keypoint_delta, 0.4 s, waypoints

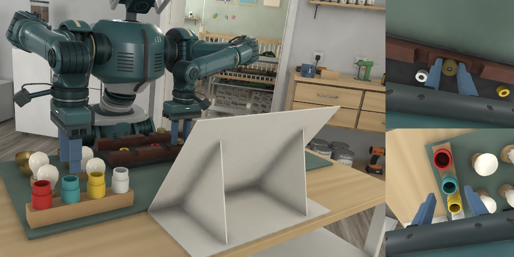R -219 312 696, 0 100 0, -57 0 82, 54. L -3 374 1064, 0 100 0, -81 0 -58, 28. Base. Camera 444, 3 30 95, 100 -10 0

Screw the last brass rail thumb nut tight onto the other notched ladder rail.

R500500500500500500500500500 L500500500510500509491500490 B500500500
